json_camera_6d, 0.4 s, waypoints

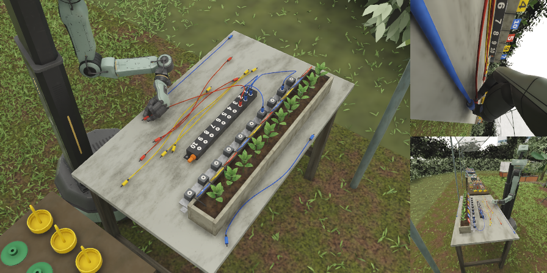R -261 -94 1959, -69 72 5, 59 60 -54, 2, tips 19 42 147, 21 73 150, 8 52 87, -13 48 77. Base. Camera 2270, 0 -63 -77
{"arm": {"position": [-0.261, -0.094, 1.959], "rotation": [0.418, 0.343, 0.842, 0.592, 0.600, -0.538], "gripper": 0.002, "thumb": [0.019, 0.042, 0.147], "index": [0.021, 0.073, 0.150], "middle": [0.008, 0.052, 0.087], "ring": [-0.013, 0.048, 0.077]}, "base": [0.000, 0.000, 0.000]}

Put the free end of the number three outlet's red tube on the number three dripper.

{"arm": {"position": [-0.262, -0.096, 1.958], "rotation": [0.414, 0.333, 0.847, 0.593, 0.607, -0.529], "gripper": 0.000, "thumb": [0.021, 0.047, 0.146], "index": [0.023, 0.063, 0.147], "middle": [0.008, 0.052, 0.081], "ring": [-0.013, 0.048, 0.072]}, "base": [0.000, 0.000, 0.000]}
